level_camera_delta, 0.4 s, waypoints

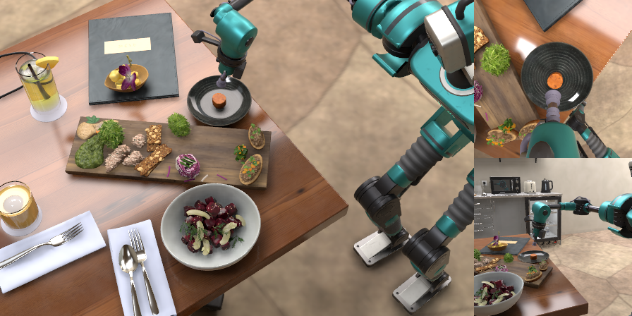R -46 1315 1104, -24 97 -1, 25 7 97, 40. Camera 1397, 0 83 56, 100 0 0

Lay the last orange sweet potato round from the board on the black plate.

R515446500499500535500
